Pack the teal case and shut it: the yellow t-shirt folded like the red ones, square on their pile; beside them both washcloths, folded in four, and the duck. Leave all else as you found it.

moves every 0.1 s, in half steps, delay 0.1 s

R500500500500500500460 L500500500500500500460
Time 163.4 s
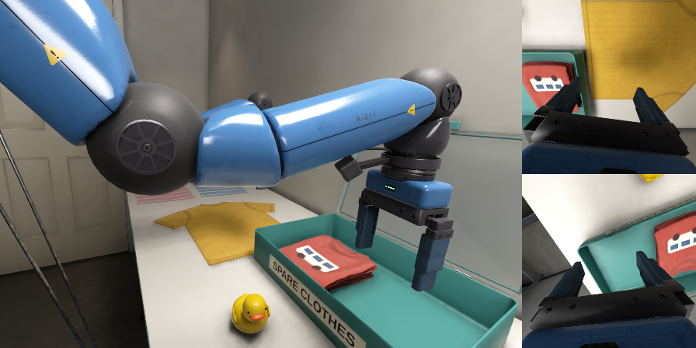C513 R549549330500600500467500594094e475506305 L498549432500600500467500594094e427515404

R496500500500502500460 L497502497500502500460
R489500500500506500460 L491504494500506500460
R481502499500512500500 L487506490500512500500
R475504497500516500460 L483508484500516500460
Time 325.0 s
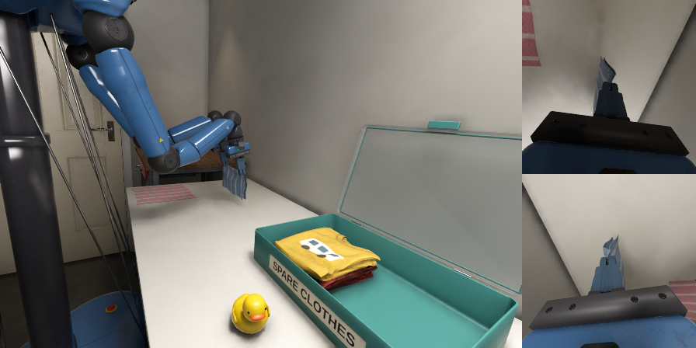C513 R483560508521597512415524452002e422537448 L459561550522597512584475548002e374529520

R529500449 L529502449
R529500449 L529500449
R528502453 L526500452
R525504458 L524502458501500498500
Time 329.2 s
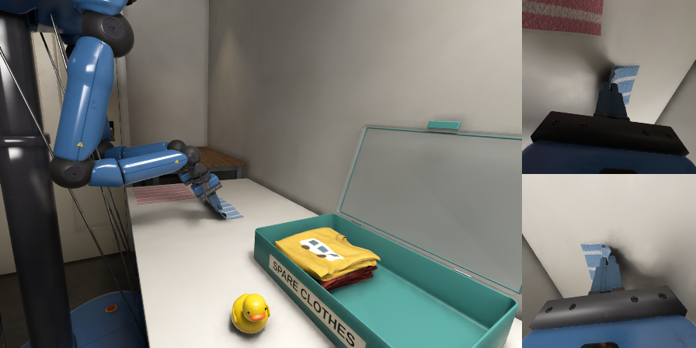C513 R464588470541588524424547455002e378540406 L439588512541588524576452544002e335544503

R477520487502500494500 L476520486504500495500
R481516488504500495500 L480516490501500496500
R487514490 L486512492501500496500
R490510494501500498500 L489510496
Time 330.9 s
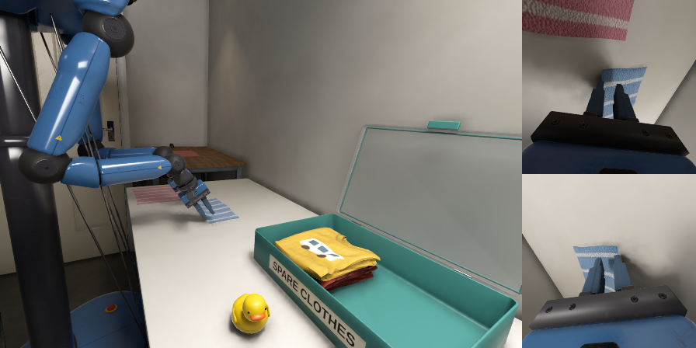C513 R456591465545585526426552457020e369535397 L431591507545585526574448542020e326544504

R474478485497500507500 L474478485494500509500
R471468491496500511500 L471468491494500510500
R465460505493500512500 L468460504493500512500
R465456518493500512500 L465458518493500512500
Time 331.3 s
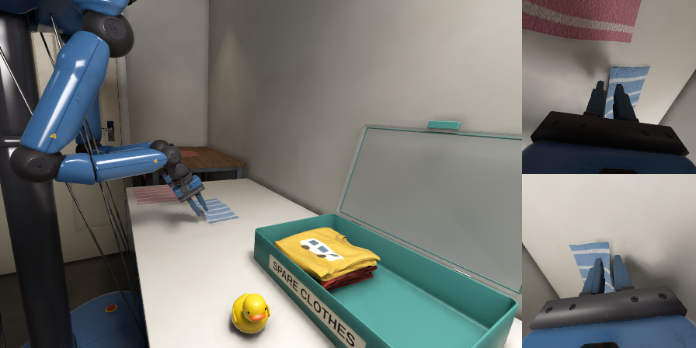C513 R450586462540589523423546456020e368534394 L425586504540589523577454544020e324544504

R477472514494500509500 L477474514
L491492505499500504500
R499500502
hold
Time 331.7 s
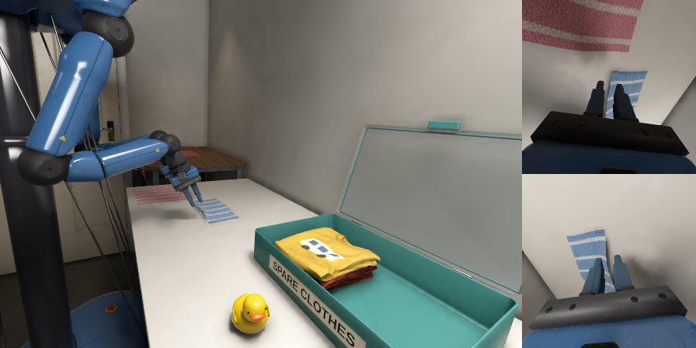C513 R445580465535592519421540454020e373535393 L420581507535592520580460545020e322544504

hold
hold
hold
R502500501
hold
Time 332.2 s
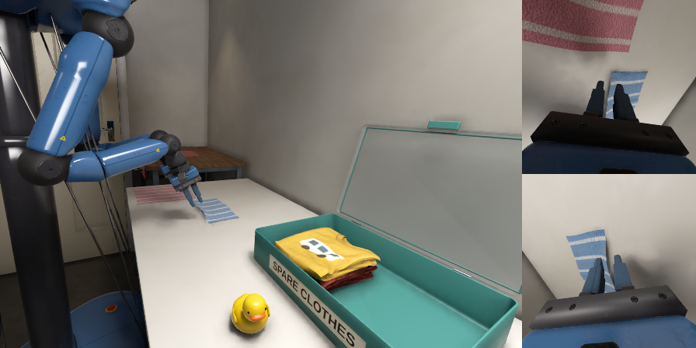C513 R445580465534592519420540454020e373535393 L420581507534592520580460545020e323544504

hold
R500500500
hold
R489492511499500504514 L491492511499498504514
R468476532496500511500 L472476532494498509500
R454474544492500514500 L456474545493498512500
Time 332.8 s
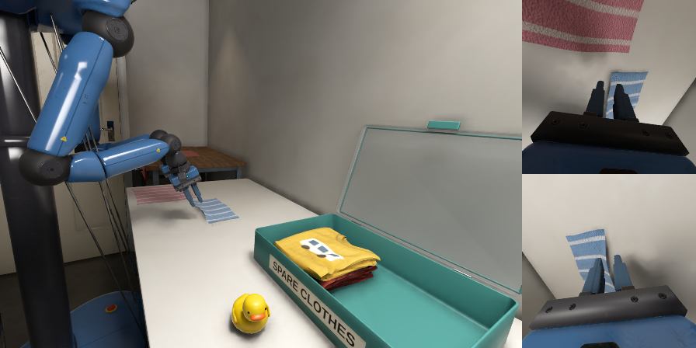C513 R444580466533592519420539454020e375535393 L420580508533592520580461546020e323544504

R452486545493500512500 L452486545492500514500
R453496546493500512500 L454496544493500512500
R453500546494498510500 L452500543494498510500
R453500546494498510500 L452502543496498509500
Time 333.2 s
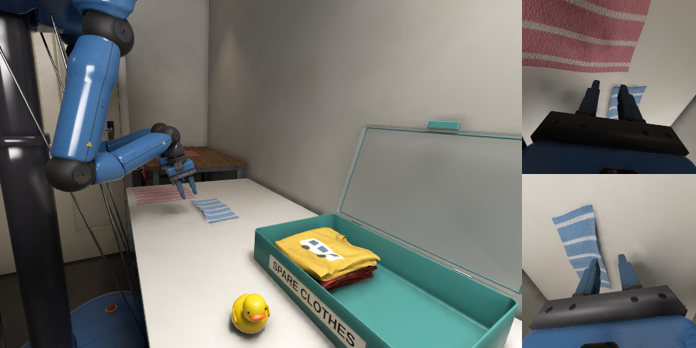C513 R434576476525596514417528452034e387539397 L410576518525596514583472548034e319544503

R453502548496498511500 L452502545496498509500
R452504550496498509500 L451504547494498509500
R451506551494498509500 L450506549494498509500
R453506552494498510500 L450506549496498509500
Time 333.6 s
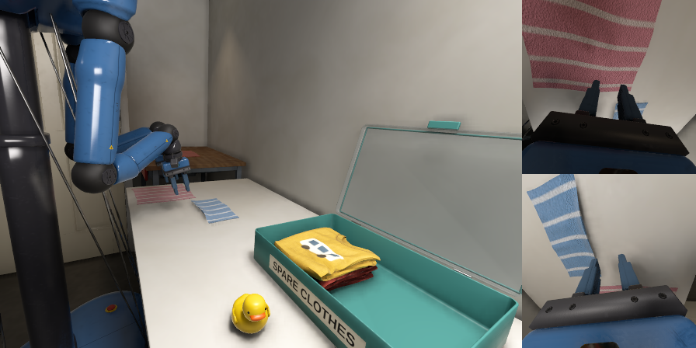C513 R424577486518598510416521450034e395542406 L399577528518598510584479551034e315543500

R453506552496500511500 L452506550496500509500
R455508553496500509500 L454508550496500509500
R456508551494498509500 L455510549496498509500
R459508548494498509500 L457510547496498511500
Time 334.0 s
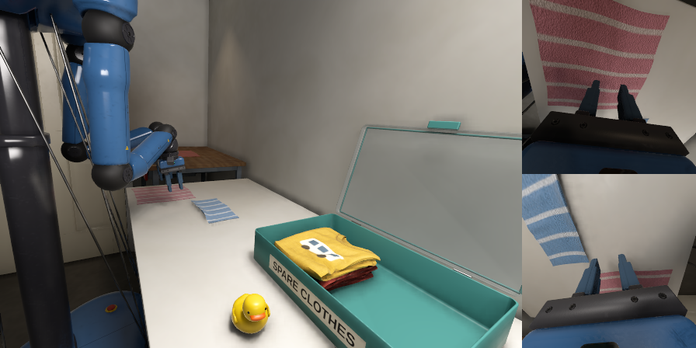C513 R413579498511599506415513449034e398544418 L388579539511599507585487552034e315543497

R461510549496498511500 L460510546494498510500
R465516544496498509500 L463514543494498509500
R469520539497500507500 L469520539497500507500
R474524533498500506500 L474524533500500506500
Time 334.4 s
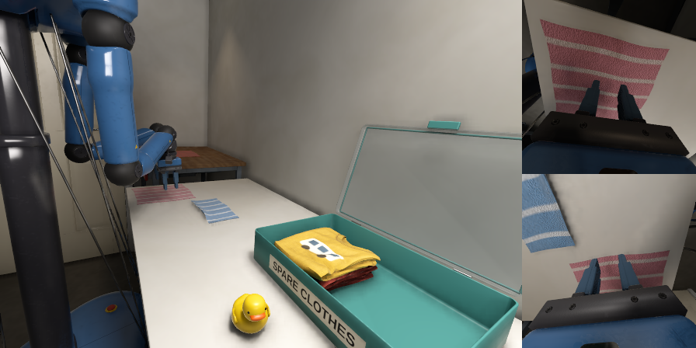C513 R405581509504600502415505447034e399544430 L379581549504600502585495553034e319543496

R478526528498500506500 L479526526499500504500
R484522519 L485522520499500504500
R490516515499500502500 L490516515
R494510510499500502500 L494510510
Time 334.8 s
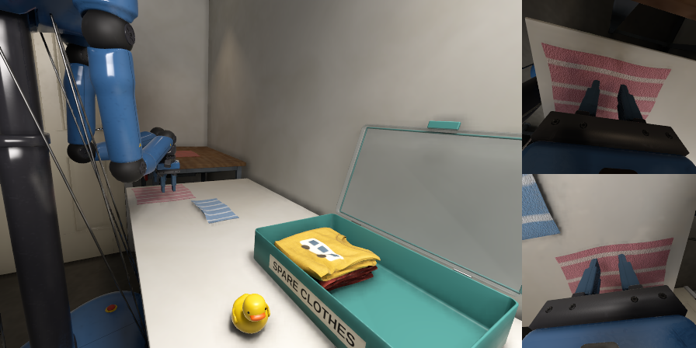C513 R400587515501600500415501448034e399543436 L375587555501600500585499553034e321543497

R497504503
L500500500
hold
R500500500
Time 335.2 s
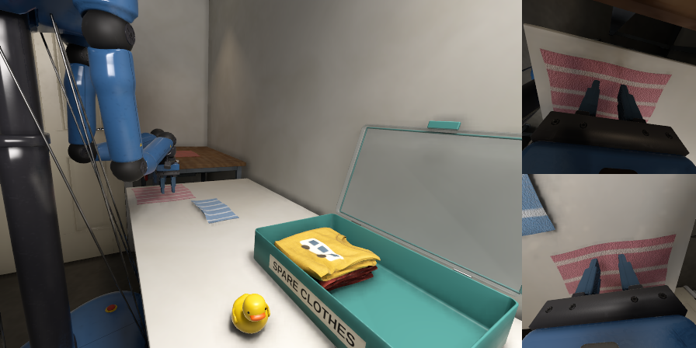C513 R399588516500600500415500448034e399543437 L374588557500600500585499553034e322543497

L500500500
L500502500499500502500
R500504500 L500506500
R498510499 L500510500
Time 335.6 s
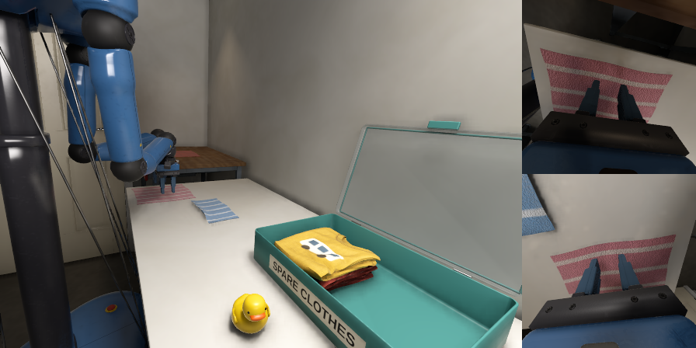C513 R399588516500600500415500448034e399543437 L374589556500600500585500553034e322544497

R498516499 L500516500500502500500
R497520497500502500500 L500518500
R497520497 L498520499
R496518499 L500520500500502500500
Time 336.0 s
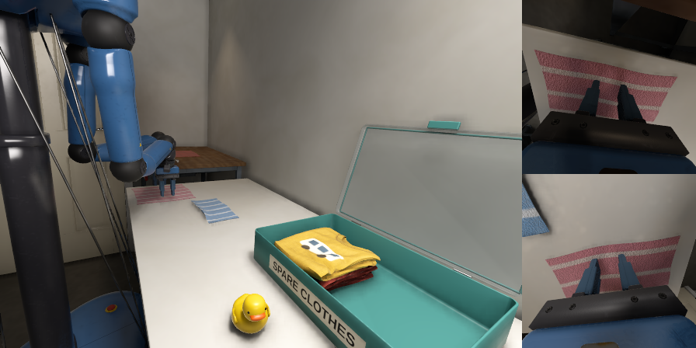C513 R399592516500600500414500448034e399543437 L374592557500600500585500552034e322543497

R498516499 L500518500
R498514499500502500500 L500512500
R500508500 L500506500
hold
